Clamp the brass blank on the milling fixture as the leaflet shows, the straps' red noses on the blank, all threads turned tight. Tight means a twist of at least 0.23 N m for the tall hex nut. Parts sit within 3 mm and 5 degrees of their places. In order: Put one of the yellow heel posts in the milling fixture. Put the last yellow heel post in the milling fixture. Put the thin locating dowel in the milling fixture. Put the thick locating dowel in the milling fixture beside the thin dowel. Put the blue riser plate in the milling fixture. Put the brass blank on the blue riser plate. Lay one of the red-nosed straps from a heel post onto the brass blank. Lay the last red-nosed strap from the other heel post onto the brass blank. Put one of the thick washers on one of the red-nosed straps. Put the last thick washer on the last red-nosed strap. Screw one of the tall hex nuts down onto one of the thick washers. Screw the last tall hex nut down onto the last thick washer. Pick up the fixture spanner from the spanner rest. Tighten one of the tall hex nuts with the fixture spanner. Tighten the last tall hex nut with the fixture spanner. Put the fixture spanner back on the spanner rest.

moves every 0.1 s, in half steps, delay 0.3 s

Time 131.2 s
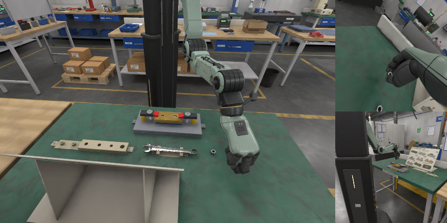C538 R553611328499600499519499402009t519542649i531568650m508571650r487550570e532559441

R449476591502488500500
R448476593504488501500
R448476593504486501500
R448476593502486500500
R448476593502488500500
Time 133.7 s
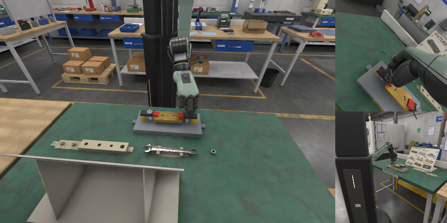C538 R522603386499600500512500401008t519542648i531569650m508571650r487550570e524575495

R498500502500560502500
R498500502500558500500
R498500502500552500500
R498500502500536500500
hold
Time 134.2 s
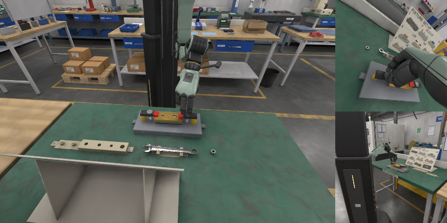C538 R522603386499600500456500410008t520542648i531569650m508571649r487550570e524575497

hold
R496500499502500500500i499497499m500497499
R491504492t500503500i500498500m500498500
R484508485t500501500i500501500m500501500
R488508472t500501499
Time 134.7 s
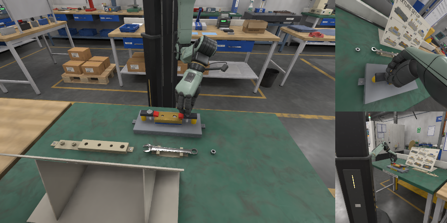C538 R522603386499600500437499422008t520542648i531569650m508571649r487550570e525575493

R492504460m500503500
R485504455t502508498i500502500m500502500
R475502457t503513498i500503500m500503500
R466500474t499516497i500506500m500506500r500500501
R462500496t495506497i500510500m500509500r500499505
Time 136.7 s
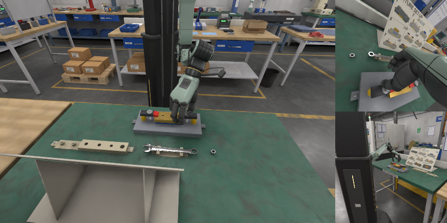C538 R517605376500600501437500422044t527523649i531585650m508586650r487548579e526574484

R518502527t496496500
R530502515t498494501
R533500499t500494501
R527500484t504494501
R517500470t507497501
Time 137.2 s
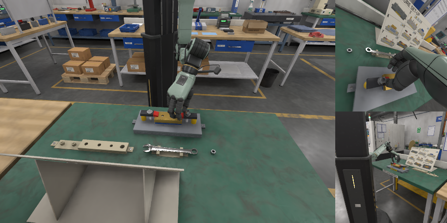C538 R515604383500600500437500422035t516532648i531585650m508586650r487548579e525575490

R500500465t509501500
R483500467t509507500
R471498477t505512499
R464498494t500515499
R471500514t495512499
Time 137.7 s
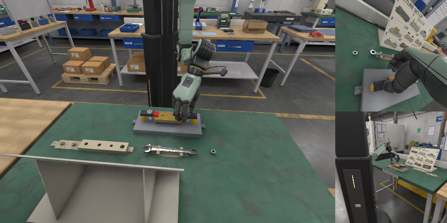C538 R519605379500600501437501422051t520515650i531585650m508586650r487548579e526575486

R483500530t493506499
R503500533t494500500
R518500527t496497500
R528502515t498494501
R533500499t500493501
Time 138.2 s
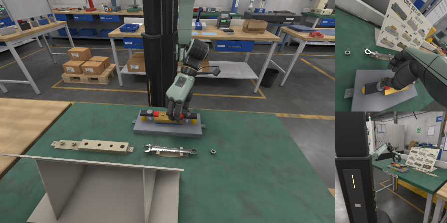C538 R513604379500600501437501422033t522534648i531585650m508586650r487548579e525575487

R527500484t503492501
R517500470t507494501
R502500464t510499501
R486500463t511505500
R472498475t509512500
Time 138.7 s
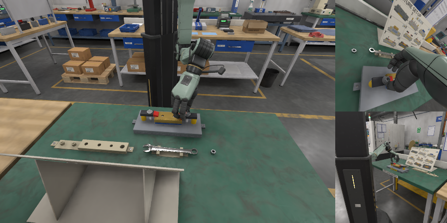C538 R519604382500600501437500422044t511523648i531585650m508586650r487548579e525575489

R465498492t503516499
R469498513t497514499
R481500529t494508499
R503500533t493502500
R516500529t495498500
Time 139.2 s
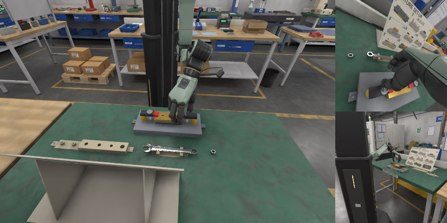C538 R514604377500600501437501422038t528528649i531585650m508586650r487548579e525575484

R516502517t496494501
Rt499493501
Rt500491501
Rt501492501
R504500499t502493501
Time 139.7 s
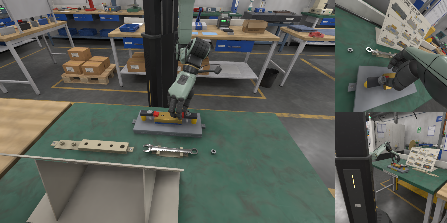C538 R515604383500600500437500422032t518534647i531585650m508586650r487548579e525575490

R514500498t503495501
R525500494
R525500484t505498501
R515500472
R497500467t505503500
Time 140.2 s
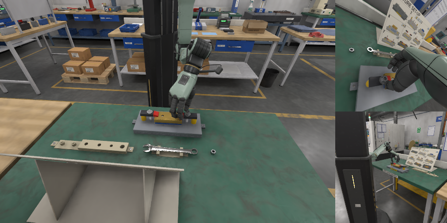C538 R516604383500600501437500422041t516525649i531585650m508586650r487548579e525575490

R483498469t504507499
R471498481t501510499
R466498497t497512498
R471500516t494510499
R483500530t492504499
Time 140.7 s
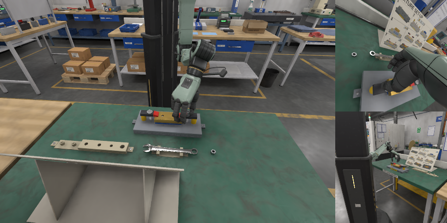C538 R518605377500600501437501422049t524517650i531585650m508586650r487548579e526575484

R503498533t495500500
R518500527t496498500
R528502513t498496501
R531502499t500495501
R525500484t503494501
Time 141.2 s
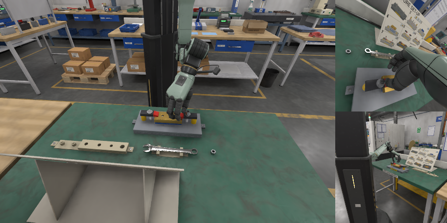C538 R514604382500600500437500422034t518532648i531585650m508586650r487548579e525575488

R517500470t508496501
R502500464t510500501
R485498465t511506500
R471498477t509513500
R465498492t502516499
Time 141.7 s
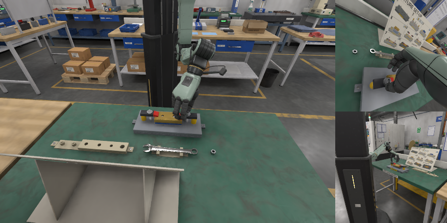C538 R519605380500600501437501422049t513517649i531585650m508586650r487548579e526575487

R469500513t497514498
R483500530t494507499
R503498533t495503499
R518500527t495498500
R528502515t495493501
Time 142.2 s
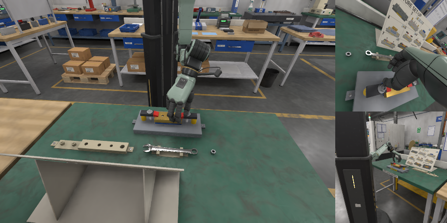C538 R513605377500600501437501422036t525530648i531585650m508586650r487548579e525575485

R532502501t498489502
R529502486t502485503
R523502473t507481504
R511504467t509480505
R499506469t516481505
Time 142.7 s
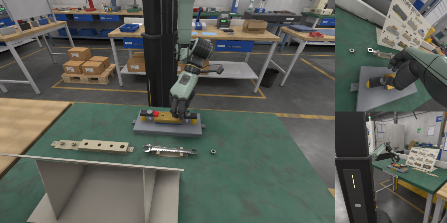C538 R517604382499600500437500422025t511541645i531585650m508586650r487548579e525575490

R487508480t520484504
R481508493t524489503
R482508509t524495502
R493510521t523500501
R510510526t519501500
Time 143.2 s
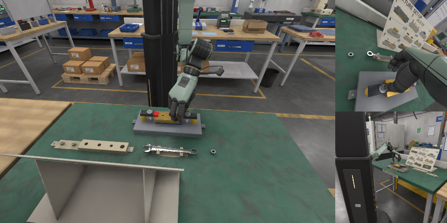C538 R515603377500600502438501422046t507520648i531585650m508586650r487548579e525574484

R522506526t515500500
R519494521
R516480515t511490501
R534480514t508489501
R546484514t493499500
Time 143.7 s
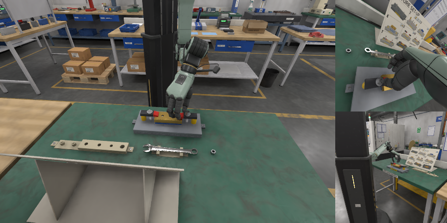C538 R513603383500600501437500422034t523532648i531585650m508586650r487548579e525575489

R531492507t488504500
R510498502t488505500
hold
hold
R503488496500498500500t499502500i500499500m500498500
